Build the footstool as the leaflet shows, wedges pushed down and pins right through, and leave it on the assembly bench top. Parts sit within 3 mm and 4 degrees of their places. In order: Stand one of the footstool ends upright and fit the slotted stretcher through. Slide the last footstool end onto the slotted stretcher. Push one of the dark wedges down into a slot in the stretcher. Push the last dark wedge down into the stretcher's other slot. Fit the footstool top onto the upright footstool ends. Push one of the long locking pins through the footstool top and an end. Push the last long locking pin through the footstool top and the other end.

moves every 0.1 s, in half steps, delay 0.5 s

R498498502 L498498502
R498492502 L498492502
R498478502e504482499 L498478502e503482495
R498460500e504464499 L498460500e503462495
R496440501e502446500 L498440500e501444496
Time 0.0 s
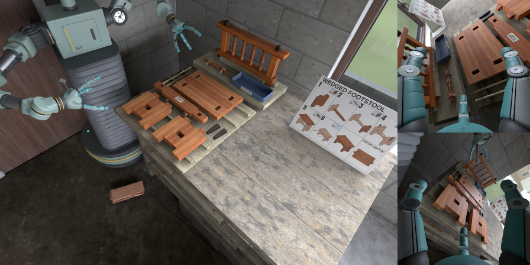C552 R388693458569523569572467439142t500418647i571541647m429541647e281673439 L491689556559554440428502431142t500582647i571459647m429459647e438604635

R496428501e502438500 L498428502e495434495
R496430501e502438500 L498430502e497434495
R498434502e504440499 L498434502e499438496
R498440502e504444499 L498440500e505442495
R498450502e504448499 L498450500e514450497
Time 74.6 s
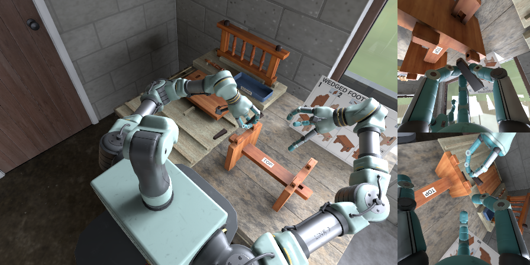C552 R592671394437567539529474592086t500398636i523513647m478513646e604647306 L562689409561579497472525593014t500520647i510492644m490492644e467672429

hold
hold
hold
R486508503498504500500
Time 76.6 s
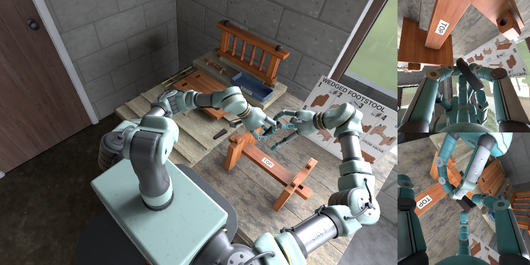C552 R583681399440568542538478590086t500398636i523513647m478513646e604655306 L574688397571570496479526594014t500520647i510492644m490492644e474677425

Ri485493491m515493491
Ri484495491m516495491
Ri483497491m516497491
hold
hold
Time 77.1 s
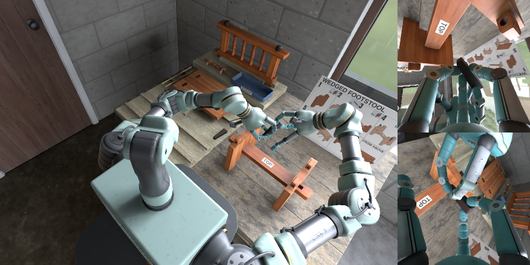C552 R583681399440568542538478590071t500398636i514505643m486505643e604655307 L574688397571570496479526594014t500520647i510493644m490491644e474677425

Lt500492496i500504499m500504499
L496496501t500499500i499500500m500501500
Lt500502500i501499500m498499500
L494492499t500503500i503499500m497499500
L485484497t500503499i504499500m495499500
R501494496 L473472498t500507499i509496501m490497501
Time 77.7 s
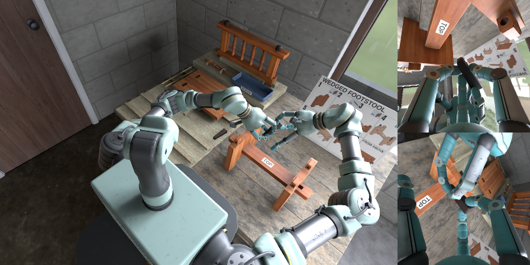C552 R583681399440568542538478590070t500398636i514504643m487504642e604655307 L574688397571570496480526594014t500520647i511493644m491491644e474677425

R513480485500498500500 L453454500500502500500t500508500i511494502m484496502
R527466474502496500500 L439444503500508500500t500506500i510495502
R538458457509492494500 L439446503498520502500t500502500i507497501m493498501
R542462442518484488500 L449458503495534505500
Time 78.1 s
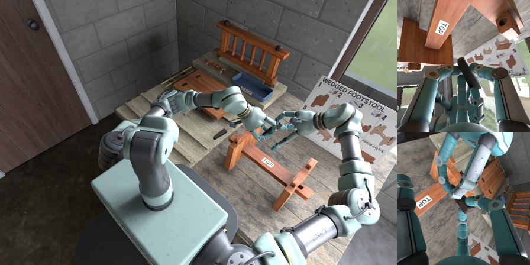C552 R583681399440568542538478590070t500398636i514504643m487504642e604655306 L574687397571570496479526594019t500523647i512491645m490489644e474677425

R544470431527478484500 L459472501493544506500
R545476425533472481500 L466476501491548506500
R544484423534470478500 L466478503491550504500i501500500
R542488421534470476500 L466478503490552502500
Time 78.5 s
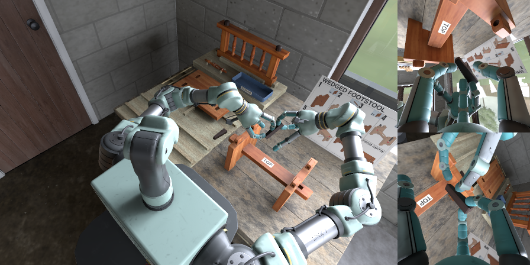C552 R585679397440568542537478590070t500398636i514504643m487504642e605652304 L567681398571570495481526595041t500530647i523486646m475485646e469672428

R542494421533470474500 L466480503490552500500
R542496419535470474500 L466480503489550498500
R542500419535470474500 L466482503489550496500
R542504419535470474500 L468482503489548496500
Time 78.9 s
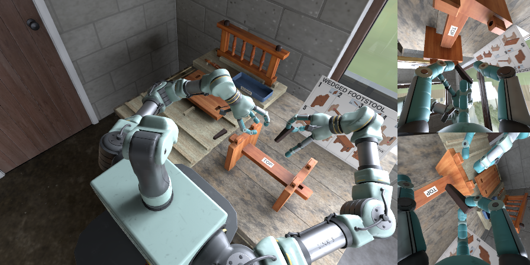C552 R592674388441567544524463590070t500398636i514504643m487504642e609652294 L561677398566572478501529596043t500530647i525485647m474485646e464670430

R542508421533470474500 L468482503487548495500
R542512421533470474500 L470482503487546495500
R542518421533470474500 L476484501490534494500
R540520422533470472500
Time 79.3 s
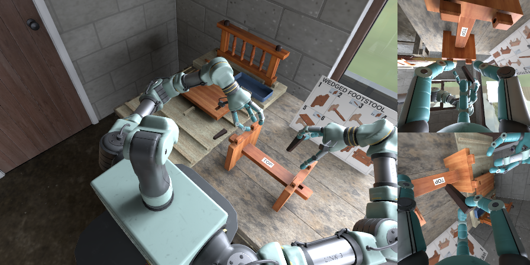C552 R599673376443567547504445583070t500398636i514504643m487504642e612652281 L555674398557570457526534590044t500530647i526485647m474485646e462668431

R540524423533472472500 L491494498498510498500
R537530426531472473500
R528550441528478477500
R516572460520482481500
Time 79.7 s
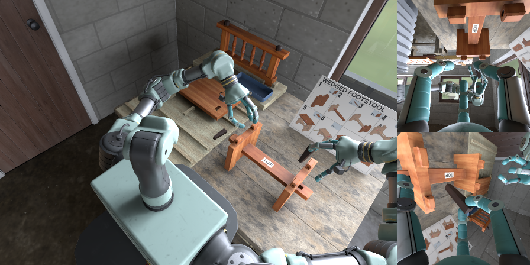C552 R606675364444566550484432571070t500398636i514504643m487504642e613654269 L551672398545566440548539579044t500530647i526485647m474485646e462666432

R502586483
R494590499 L498498500
R485586507
R484578510
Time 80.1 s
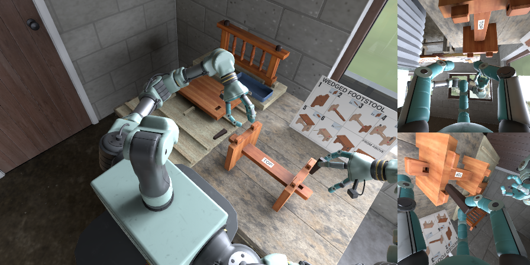C552 R613679353446565553464425555070t500398636i514504643m487504642e612657259 L549671398542564436553540575044t500530647i526485647m474485646e462666432

R487554507
R491530504
hold
hold
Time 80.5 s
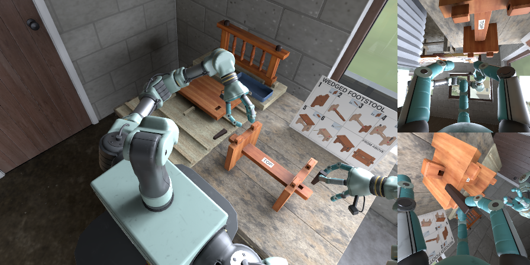C552 R614692349446564555456423547070t500398636i514504643m487503642e611663256 L549671398542564436553540575044t500530647i526485647m474485646e462666432

hold
hold
R498496498502500500500
hold
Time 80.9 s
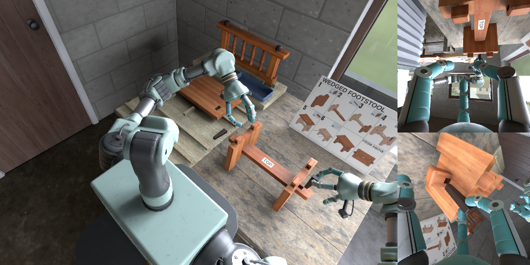C552 R612701351446564555456424547070t500398636i514504643m487503642e610666256 L549671398542564436553540575044t500530647i526485647m474485646e462666432

hold
L496498499
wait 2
R491504506498500502500
R487512513497500505500
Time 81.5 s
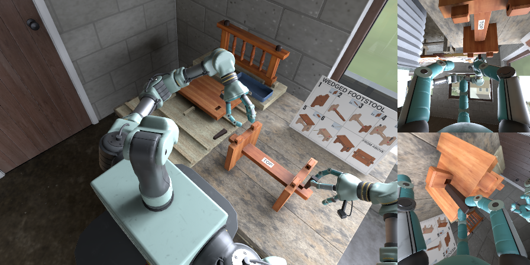C552 R612701351446564555456423546070t500398636i514504643m487503642e610667256 L549671398542564436553540575044t500530647i526485647m474485646e462666432

R483518516495500505500
R483522514
R488522509
R491524506
R494524501
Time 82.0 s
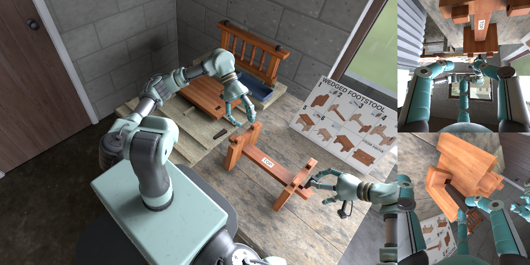C552 R612702351446564555456423547070t500398636i514504643m487503642e610667257 L549671398542564436553540575044t500530647i526485647m474485646e462666432

R496522501
R496516499
L498498500
R496510501
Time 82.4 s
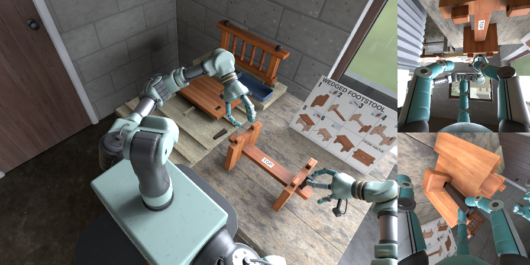C552 R610706353445564554458423548070t500398636i514504643m487503642e610669258 L549671398542564436553540575044t500530647i526485647m474485646e462666432

R496508501498500500500
hold
hold
R496514501
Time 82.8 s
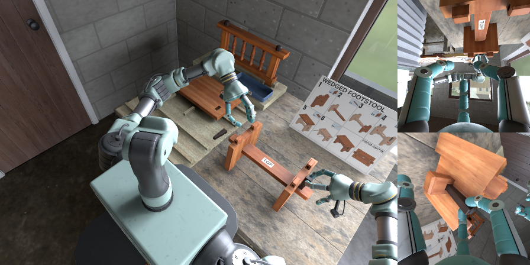C552 R610707353445564554458423548070t500398636i513505643m487504642e610670259 L549671398542564436553540575044t500530647i526485647m474485646e462666432

R496522501
R494528501
R494530501
R494526501
hold
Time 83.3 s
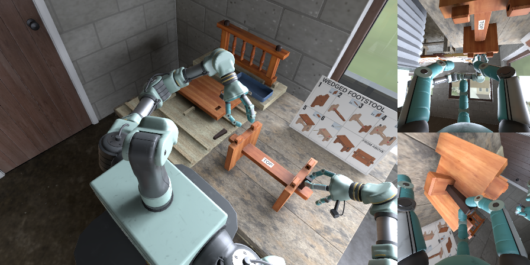C552 R610708353445564554458423548070t500398636i513505642m487505642e610670259 L549671398542564436553540575044t500530647i526485647m474485646e462666432

hold
hold
hold
R495516503
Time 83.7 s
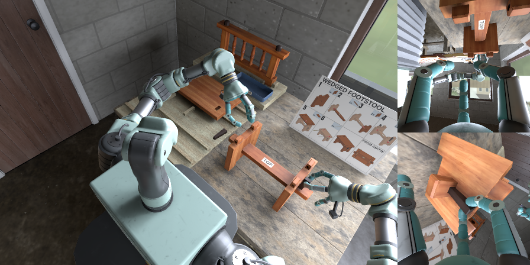C552 R610711353445563554458423548070t500398636i514505643m487505642e610672259 L549671398542564436553540575044t500530647i526485647m474485646e462666432

R495526503
R495534503
R495540503
R495540503
R495540503
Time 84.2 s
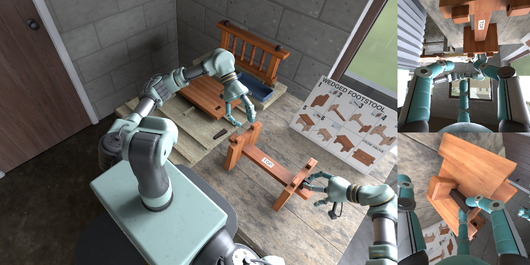C552 R610712353445563554458423548070t500398636i514505643m488505642e609672259 L549671398542564436553540575044t500530647i526485647m474485646e462666432

R495532503
hold
hold
hold
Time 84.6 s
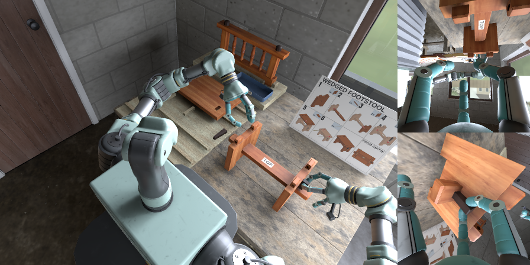C552 R610716354445563554458423548071t500398636i514505643m488505642e609674260 L549671398542564436553540575044t500530647i526485647m474485646e462666432

hold
Rt500501500i501502498m498502498
Ri507504498m493504498
hold
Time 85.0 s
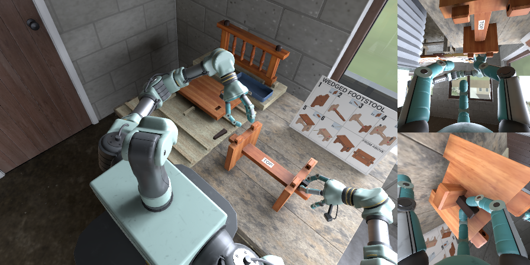C552 R609718354444563554458423548071t500398636i514506643m488506641e609675260 L549671398542564436553540575044t500530647i526485647m474485646e462666432

Rt500499500i508504499m493504498
Ri502502502m496502502
Ri496499503m502499503
Rt500502501i492497502m507497502
Ri494498502m506497502
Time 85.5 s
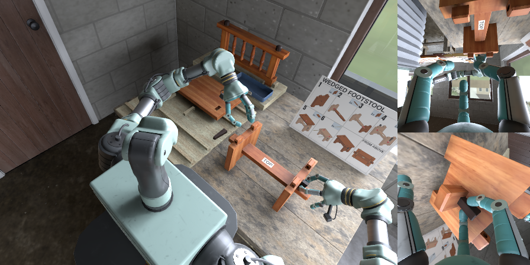C552 R609720354445564553458423548076t500399637i518508641m485508640e608676261 L549671399542564436553540575044t500530647i526485647m474485646e462666432

Rt500501500i498500503m503499503
Rt500499499i499501503m500500503
Rt500498499i498501503m498501504
Rm498501502
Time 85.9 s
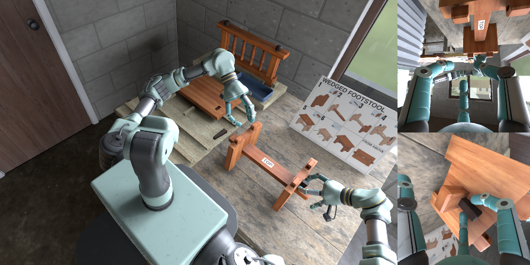C552 R609720354445564553458423548081t500398637i520510643m481510642e608676260 L549671398542564436553540575044t500530647i526485647m474485646e462666432

R496498499i498502502
Rt500501500i499502500
Ri501502499
Ri503501498
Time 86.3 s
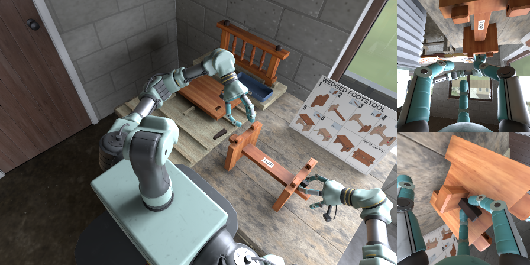C552 R609720354445564553458423548075t500399637i517509646m485508645e608676260 L549671398542564436553540575044t500530647i526485647m474485646e462666432

R498494500t500499500i505501498
R498482498499500496500i502499499
R500466498497500495500i500499500
R499452496496500491500t500502501i498499501
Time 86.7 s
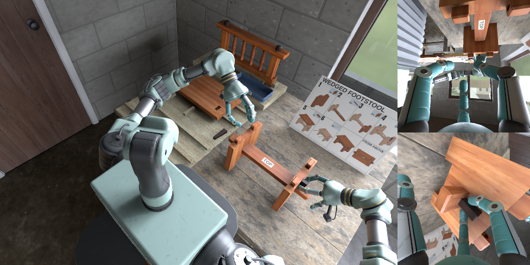C552 R609720354445564553458423548076t500399637i515510648m483509646e608676260 L549671398542564436553540575044t500530647i526485647m474485646e462666432

R500446498494500489500
R498444498493500487500t500501500
R496448501494500489500t500499499
R496460501t500498499
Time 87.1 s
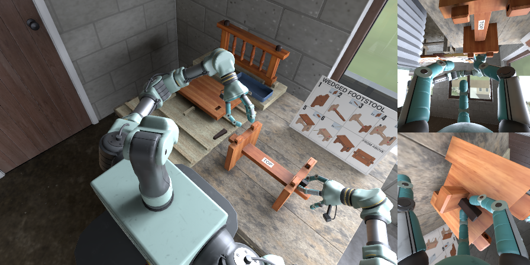C552 R609719354445564553457424548079t500398636i519510646m483509646e609675260 L549671398542564436553540575044t500530647i526485647m474485646e462666432

hold
hold
R498494498500500498500t500501500
Rt500501501
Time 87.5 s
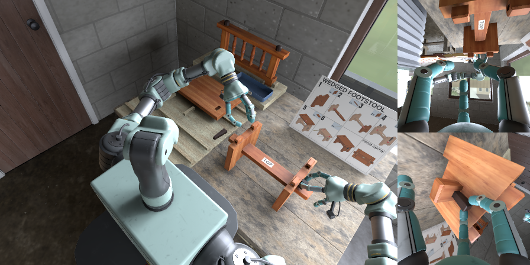C552 R610712354449569551453428551076t500400637i517510647m483509646e610669259 L549671398542564436553540575044t500530647i526485647m474485646e462666432

hold
Ri492496500m507496501
Rt500502500m508496500
Rt500501500i491495499m509495499
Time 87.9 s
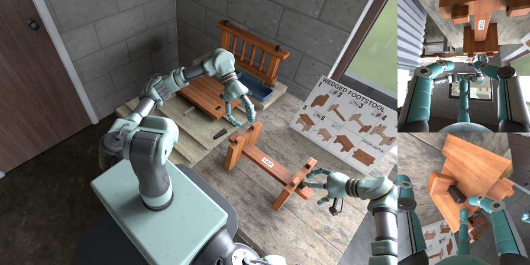C552 R610708354450571550452429552078t500398636i517510647m483509646e610668259 L549671398542564436553540575044t500530647i526485647m474485646e462666432

Ri493496498m507496498
Rt500498499
hold
hold
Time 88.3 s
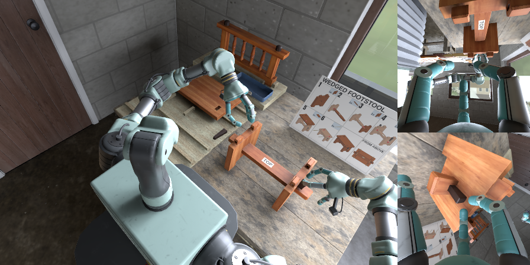C552 R610708354451571550451430552073t500399637i514508647m486508647e610668259 L549671398542564436553540575044t500530647i526485647m474485646e462666432

hold
hold
hold
hold
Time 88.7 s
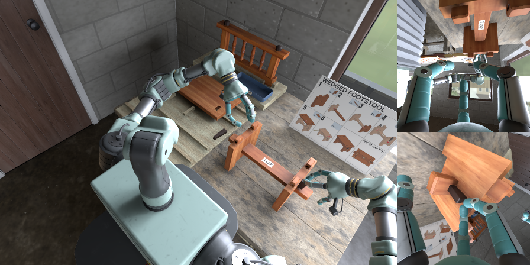C552 R610708354451571550451430552062t500398636i507504646m493504646e610668259 L549671398542564436553540575044t500530647i526485647m474485646e462666432

hold
R496496501
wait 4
R498504498
R498510498
R498518498
R498520498
R498520498
R498522498i496497498m503499499
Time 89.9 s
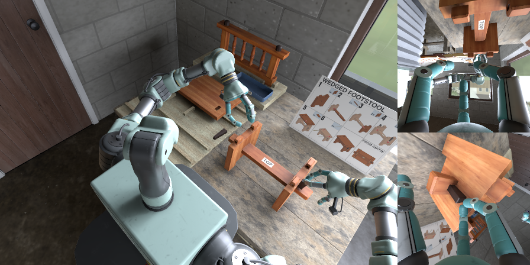C552 R609708354451571550451430552062t500398636i507504646m493504646e610668259 L549671398542564436553540575044t500530647i526485647m474485646e462666432

R496522501i493495497m504496498
Ri491492495m506494497
Ri490490495m508492496
Ri489489494m510491495
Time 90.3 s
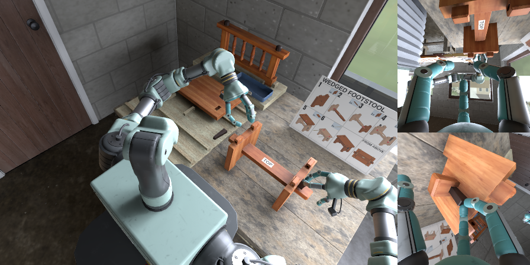C552 R610710354451571550451429552064t500398636i508506646m493505646e610669259 L549671398542564436553540575044t500530647i526485647m474485646e462666432

Ri488490492m511491493
hold
R498506498t500520509i498501499m501502500
R501488496t500532510i498502500
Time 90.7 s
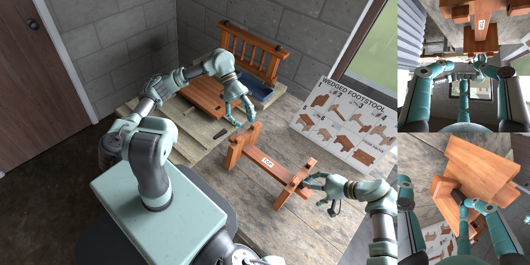C552 R609712354451571551451429551063t500398636i508504647m493504646e610670260 L549671398542564436553540575044t500530647i526485647m474485646e462666432

R505464495
R512430487t500521502
R514404481499498496500t500519500
R508396482494498491500t500521500
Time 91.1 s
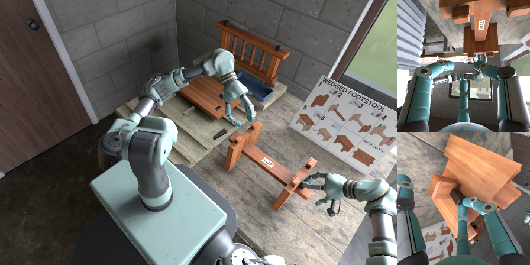C552 R609712354451571551451429551059t500402639i508502647m493501646e610670260 L549671398542564436553540575044t500530647i526485647m474485646e462666432

R498398492488496484500t500517500
R485406507481496480500t500513500i499500499
R474414520476496475500t500512500
R462424533473496471500t500512500
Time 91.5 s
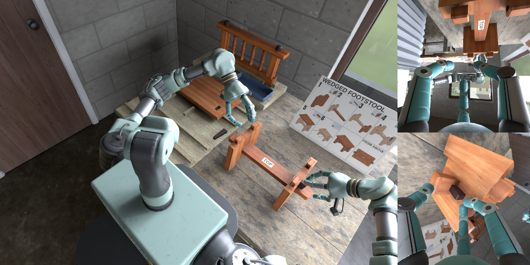C552 R611705353451571550451430552036t500437647i507504647m493503647e611666259 L549671398542564436553540575044t500530647i526485647m474485646e462666432

R456432540472496467500t500512500
R447444547472496467500t500512500i499500500
R442456552470496468500t500509500i515509500m485509500
R438472555470496468500t500505500i516510500m484510500
